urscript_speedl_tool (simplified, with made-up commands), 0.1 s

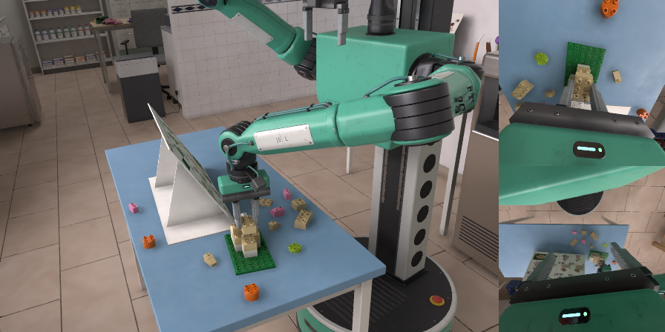R 179 177 1101, 0 100 0, 56 0 -83, 110. L -40 548 845, 1 100 0, -98 1 -22, 30. Base. Camera 645, -3 43 90, 100 6 0

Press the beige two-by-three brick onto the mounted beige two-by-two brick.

right: speedl(in_tool([0.000, 0.000, 0.000, 0.00, 0.00, 0.00]), a=5)
right: rq_move(0)
left: speedl(in_tool([0.005, -0.002, 0.071, 0.00, 0.00, 0.00]), a=5)
left: rq_move(255)
set_base([0.000, 0.000, 0.00])
